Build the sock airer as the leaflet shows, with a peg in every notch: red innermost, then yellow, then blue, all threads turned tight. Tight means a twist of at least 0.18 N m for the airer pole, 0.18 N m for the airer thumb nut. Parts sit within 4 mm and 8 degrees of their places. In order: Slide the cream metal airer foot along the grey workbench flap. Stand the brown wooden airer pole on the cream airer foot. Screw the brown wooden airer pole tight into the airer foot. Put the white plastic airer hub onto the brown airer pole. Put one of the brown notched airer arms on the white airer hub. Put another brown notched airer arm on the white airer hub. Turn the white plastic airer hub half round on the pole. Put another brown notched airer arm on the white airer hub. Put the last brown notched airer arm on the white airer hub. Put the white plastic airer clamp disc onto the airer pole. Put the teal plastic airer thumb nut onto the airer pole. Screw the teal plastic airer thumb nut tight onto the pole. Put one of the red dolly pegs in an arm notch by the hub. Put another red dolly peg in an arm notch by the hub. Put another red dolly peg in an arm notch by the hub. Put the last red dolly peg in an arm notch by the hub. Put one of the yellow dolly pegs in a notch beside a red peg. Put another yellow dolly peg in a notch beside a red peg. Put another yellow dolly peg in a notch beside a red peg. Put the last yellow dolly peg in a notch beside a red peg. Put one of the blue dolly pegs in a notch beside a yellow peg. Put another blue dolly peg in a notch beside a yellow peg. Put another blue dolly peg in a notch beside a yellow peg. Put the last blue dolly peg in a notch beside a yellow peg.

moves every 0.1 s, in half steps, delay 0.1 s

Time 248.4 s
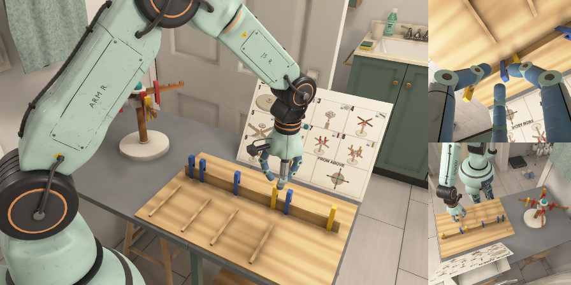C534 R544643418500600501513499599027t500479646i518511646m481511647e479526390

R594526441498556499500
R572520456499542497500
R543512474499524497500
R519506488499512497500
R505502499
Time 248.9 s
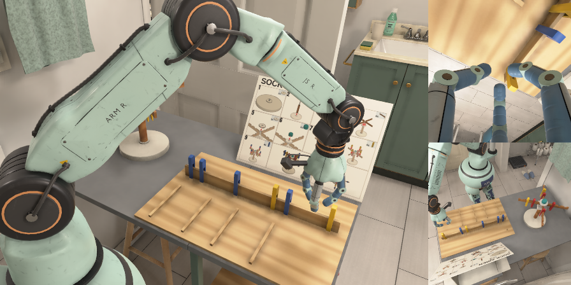C534 R563649405500600500550500587027t500479646i518511646m481511647e493537385

hold
hold
R500500500
B504504500
B512512500
B519520500
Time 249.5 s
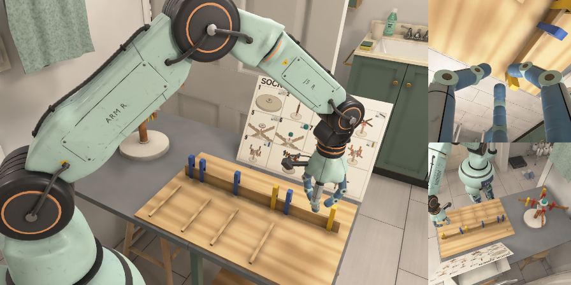C534 R563649406500600500550500586027t500479646i518511646m481511647e493537385

B525526500
B530529500
B531531500
B530530500
B527527500
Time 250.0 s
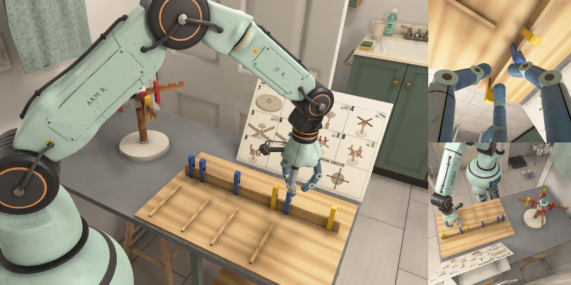C534 R550649421501600500550500586027t500479646i518511646m481511647e481537400

B522521500
B514514500
B505506500
hold
hold
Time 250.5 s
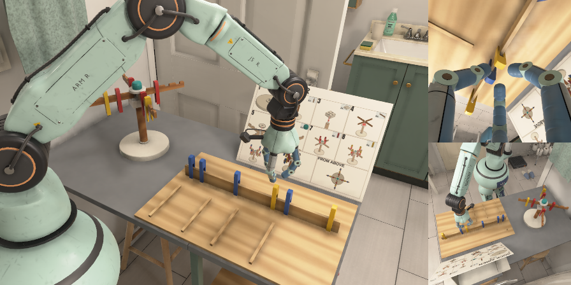C534 R541649433501600500550500586027t500479646i518511646m481511647e472537411

hold
hold
hold
hold
hold
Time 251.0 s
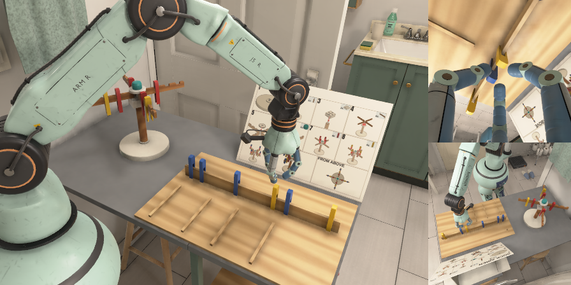C534 R542649432501600500550500586027t500479646i518511646m481511647e472537411

R500498500
hold
R500512500
R498528499
R500524500
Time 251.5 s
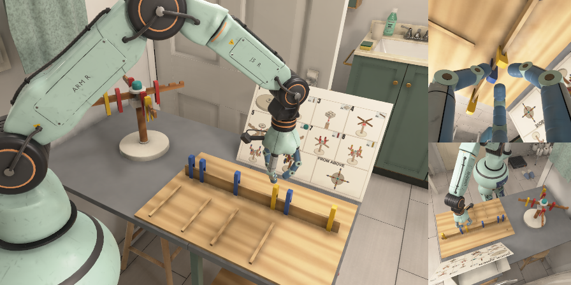C534 R542649432501600500550500586027t500479646i518511646m481511647e473537411

hold
hold
hold
R500506500
R500514500
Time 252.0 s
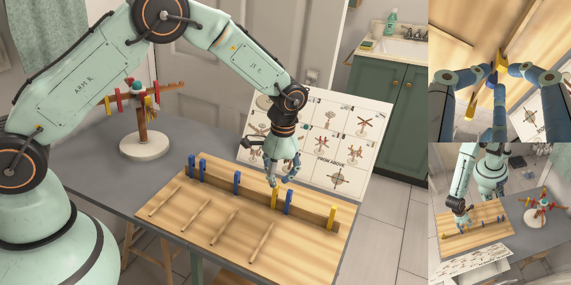C534 R542653432501600500550500586027t500479646i518511646m481511647e474539411

R500526500
R500532500t500504500i496498500m504497500
R500528500
R500518500t500504500i496498500m504497500
R500510500t500504500i496498500m505498500
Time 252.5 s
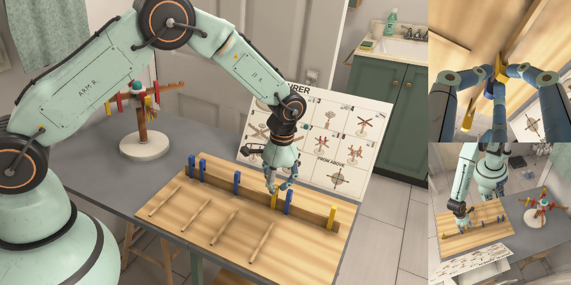C534 R542659432500600500550500586020t500482646i515509646m484509647e476542412

Rt500504500i496498500m505498500
Rt500504500i496498500m505498500
Rt500504500i500499500m501500499
Rt500504500i500500499m500500499
Rt500504500
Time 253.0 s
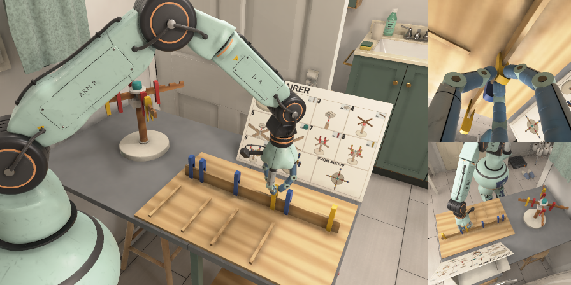C534 R542660432501600500550500586012t500488646i514507647m488507647e476543412

Rt500501499i496498498m504498498
Rt500504497i491495496m509495496
R500498500t500507495i486492493m514492493
R500490500t500509495i486493492m514493492
R500478500i486494493
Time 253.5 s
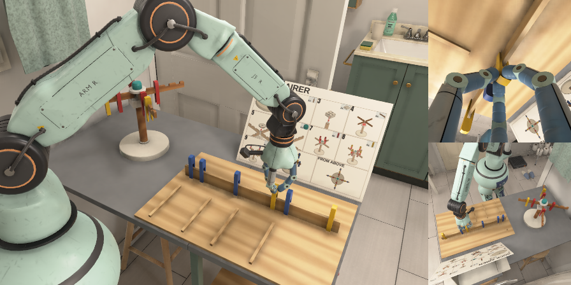C534 R542660432501600500550500586007t500490645i512505646m489505646e476543412

R500458500t500507497m514495493
R494442506502498501500
R473438531502490501500t500506497
R447444559499480502500
R429450583500474500500
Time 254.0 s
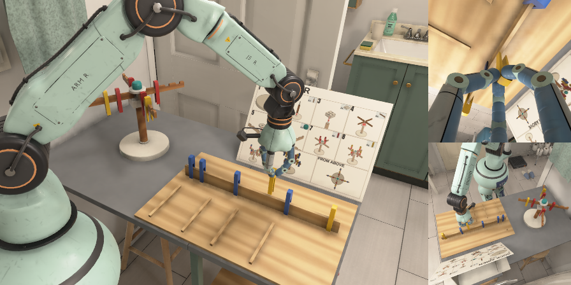C534 R538647436500600501546499589006t500492645i512505646m489504646e471536412

R421454593502472501500
R418454594502470501500
R417454595502470501500
R417456595502470501500
R416456597502470501500i485496493m515496492
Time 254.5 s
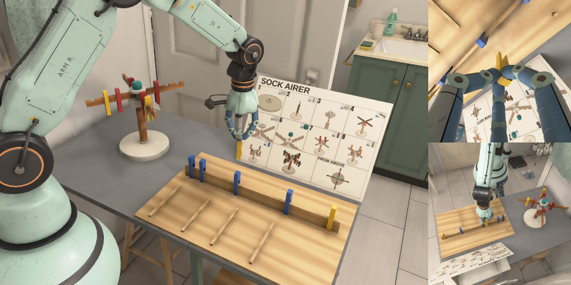C534 R516634461501600502520498598006t500492645i512505646m489504646e454526420

R416454597502470501500
R421456593503470502500
R417454595503470502500
R417456595502470501500
R420456595502470501500
